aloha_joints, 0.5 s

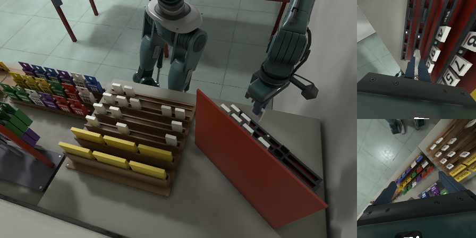R joints 114 9 -89 85 -67 97 -103, 416 26 374, 0 0 -100, 0 100 0, 110. L joints 70 125 -87 101 99 -75 -118, 155 632 181, 0 -1 -100, 100 -6 0, 10. Torso joints 444. Base. Camera 548 776 695, -33 -44 -84, -76 65 -4
[1.217, 2.176, -1.520, 1.765, 1.729, -1.302, -2.058, 0.09, 1.992, 0.164, -1.550, 1.482, -1.163, 1.691, -1.794, 1.00, 0.444, 0.000, 0.000, 0.000]

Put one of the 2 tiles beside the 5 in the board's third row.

[1.223, 2.081, -1.705, 1.658, 1.711, -1.124, -2.096, 0.00, 1.992, 0.164, -1.550, 1.482, -1.163, 1.692, -1.794, 1.00, 0.444, 0.000, 0.000, 0.000]
